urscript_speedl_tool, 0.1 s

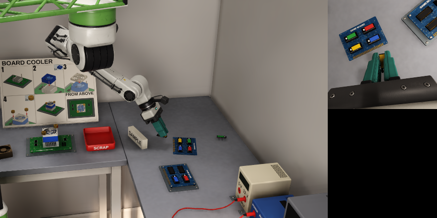R 45 963 1692, 51 85 -14, -28 0 -96, 13. Base. Camera 1047, 2 45 89, 100 -5 0

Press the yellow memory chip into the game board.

speedl(in_tool([0.059, 0.116, 0.038, -0.38, -0.03, 0.69]), a=5)
rq_move(255)
set_base([0.000, 0.000, 0.00])
